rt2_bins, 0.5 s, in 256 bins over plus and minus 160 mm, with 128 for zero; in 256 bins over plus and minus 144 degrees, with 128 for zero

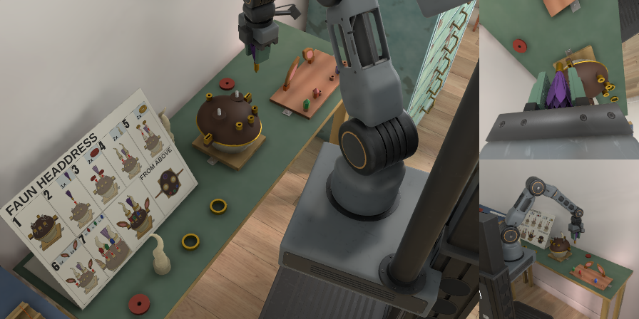R 415 -288 217, 0 0 -100, -85 52 -1, 29. Base. Camera 32 754 1152, 24 -58 -78, -92 -38 0

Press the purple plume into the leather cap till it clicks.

0 178 204 145 128 128 131 255 128 128 128
